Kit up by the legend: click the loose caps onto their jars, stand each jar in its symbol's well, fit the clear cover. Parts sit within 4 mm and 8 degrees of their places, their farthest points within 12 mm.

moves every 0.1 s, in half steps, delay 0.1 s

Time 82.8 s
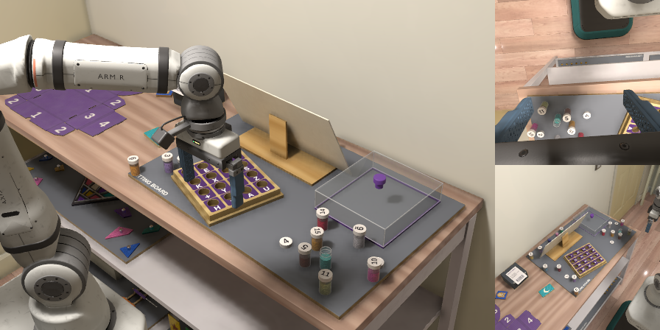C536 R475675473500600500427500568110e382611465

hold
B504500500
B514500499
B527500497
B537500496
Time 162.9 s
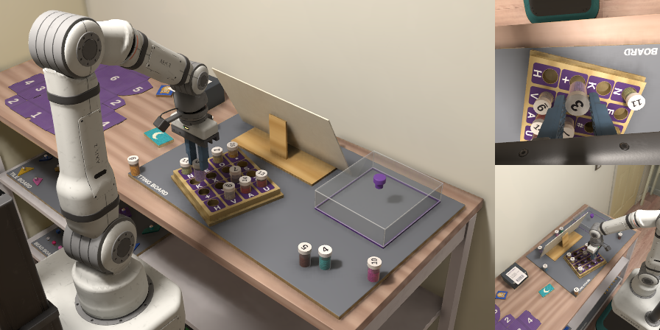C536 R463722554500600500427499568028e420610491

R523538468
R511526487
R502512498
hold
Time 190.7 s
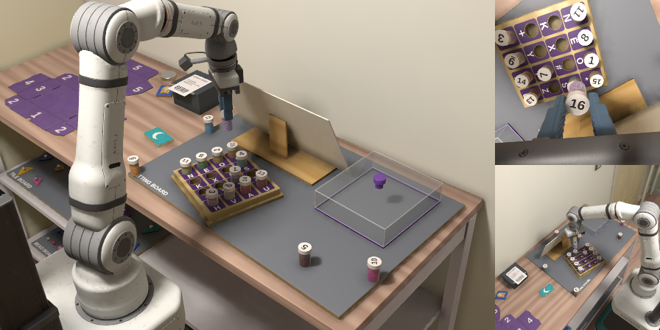C536 R476713584500600500471500596027e432614511

R489600473
R493584485
R495558492
R500532498
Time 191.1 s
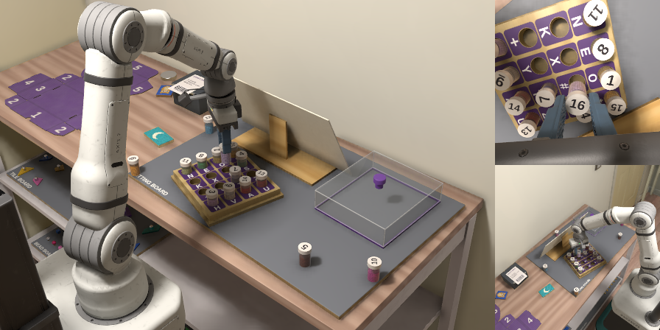C536 R475728581500600500471500596027e434616515

R500512498
R500504500
hold
hold
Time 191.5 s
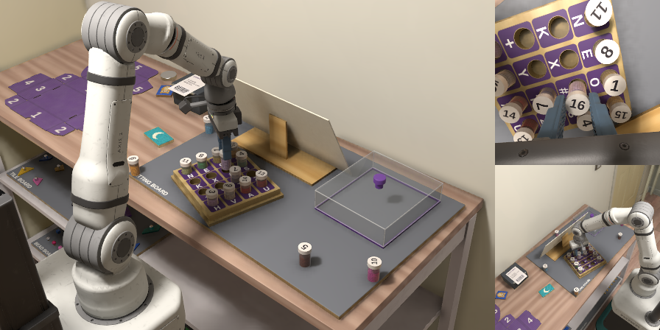C536 R475729581500600500471500596027e435616516

hold
R500512500
R500524500
R500530500
R500524500
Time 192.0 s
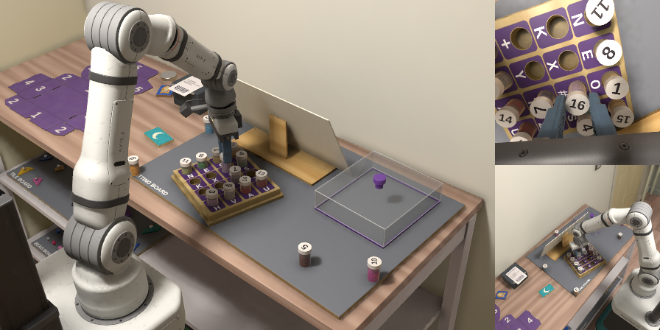C536 R475734581500600500471500596027e436617518

R500514500
hold
R500500500
hold
R500500500500500500510
R500500500500500500508
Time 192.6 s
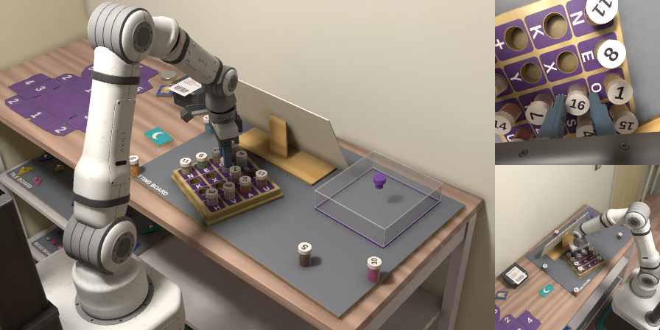C536 R475735581500600500471500596027e437618519

hold
hold
R500494500
R500470500
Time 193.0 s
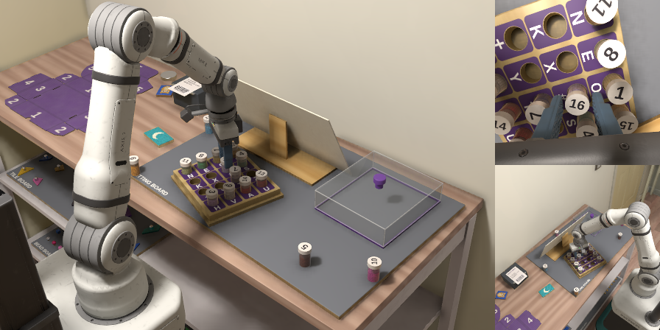C536 R475735581500600500471500596035e437618519

R502440500
R509414505
R519402512
R532398517
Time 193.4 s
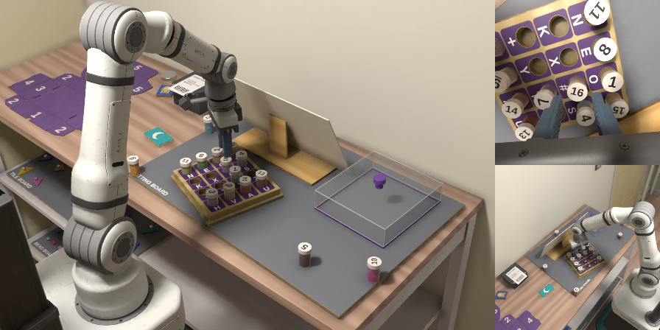C536 R476722582500600501471499596035e433615513

R538398521
R540398522
R543402526
R551408529
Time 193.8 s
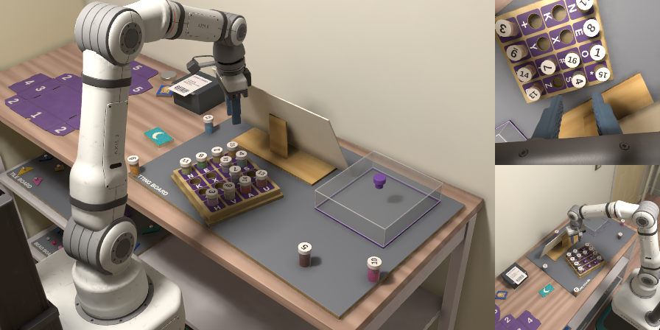C536 R484700586500600501471499596035e434615512

R562416534
R574438543
R585464548
R591502552
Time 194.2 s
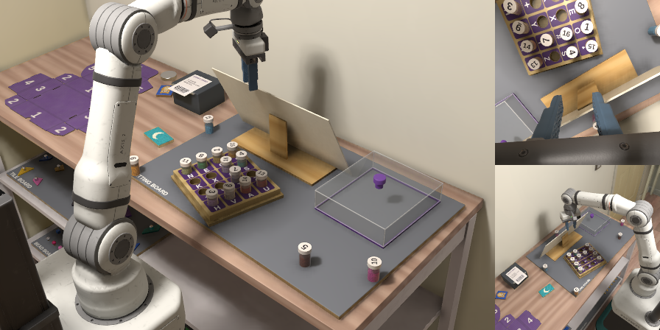C536 R499684595499600500471499596035e443620521

R589532552
R583558546
R576572543
R570580540
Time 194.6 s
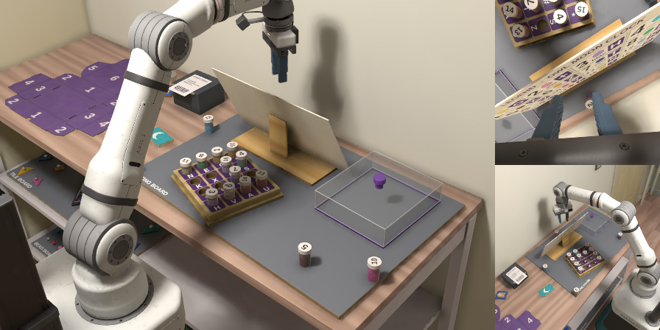C536 R517694605499600500471500596035e457632533

R564584536
R560588535
R555592531
R549596528
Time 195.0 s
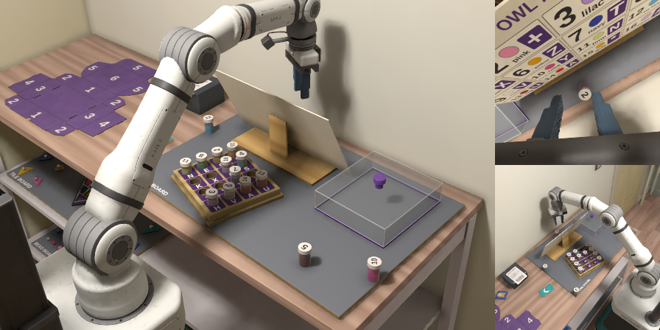C536 R529712612499600500471500596035e468646543

R540596524
R528586515
R517570508
R506542503
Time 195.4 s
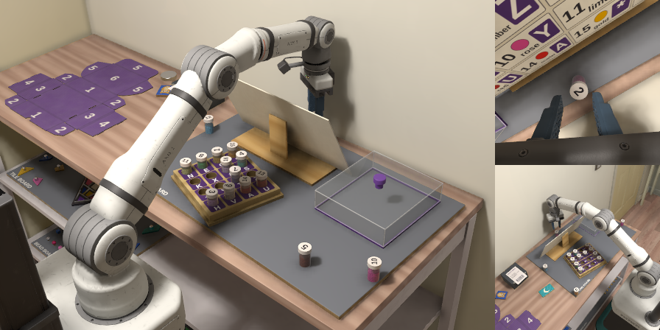C536 R535729616499600500471500596035e474657548

R500520502
R498506500
hold
hold
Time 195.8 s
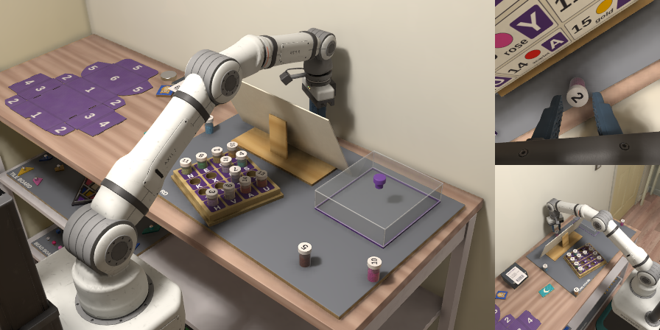C536 R536733616500600500471500596035e474657548

R500514500
R500526500
R500528500
R500516500
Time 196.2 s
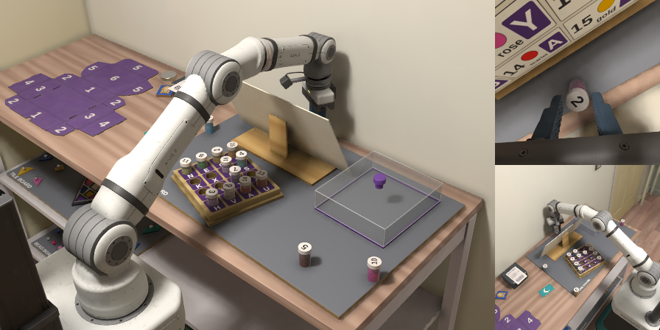C536 R536737616500600500471500596035e474659549

R500508498
hold
hold
hold
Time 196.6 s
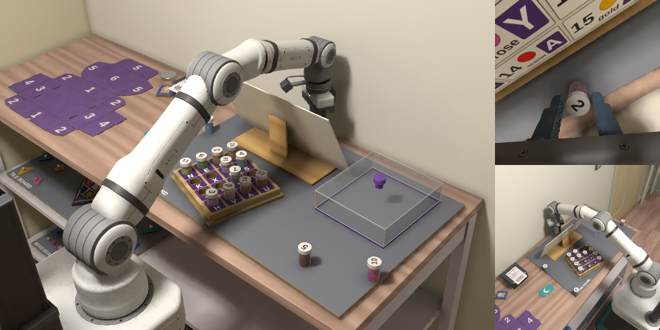C536 R536738616500600500471500596035e474659549

R500498500500498498488
hold
R500498500500500500500
hold
R500500500
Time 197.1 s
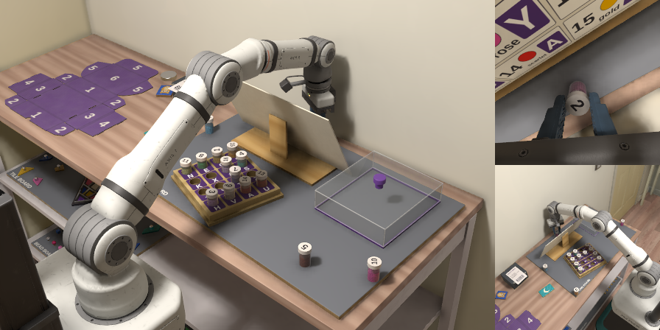C536 R536738616500600500470500596028e474659549

hold
R498484500
R500454500
R493422495
R480402484
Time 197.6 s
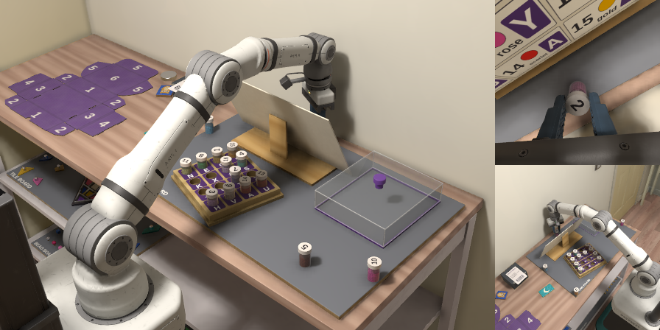C536 R536730616500600500470500596028e473656548

R468394477
R461394472
R457398468
R455398466
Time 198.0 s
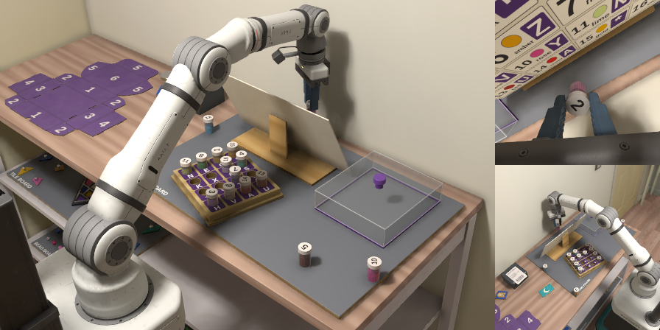C536 R529711611500600501471500596028e466643541

R452398464
R452400462
R450404461
R444408457
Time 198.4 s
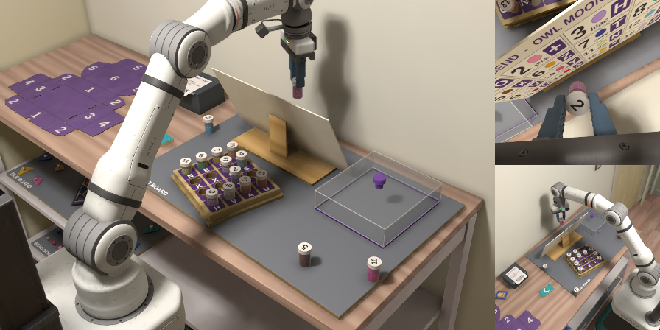C536 R518687602500600501470500596028e457631532

R435420452
R426436445
R420466439
R416504436
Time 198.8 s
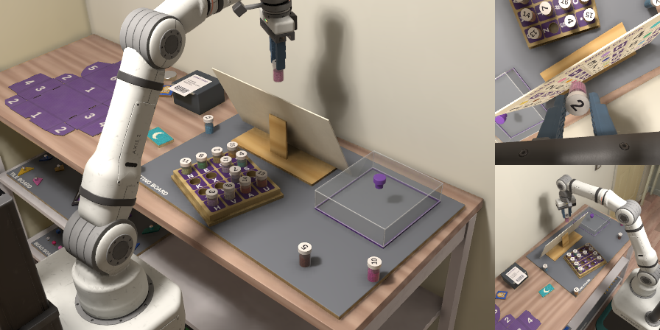C536 R506675593500600501470500596028e444620519

R416536436
R420556439
R424566445
R431574446
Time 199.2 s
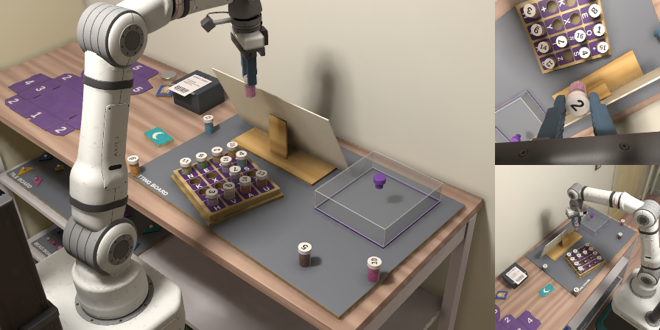C536 R487685579500600501470500596028e431613505

R433578448
R435580450
R437582452
R439586454
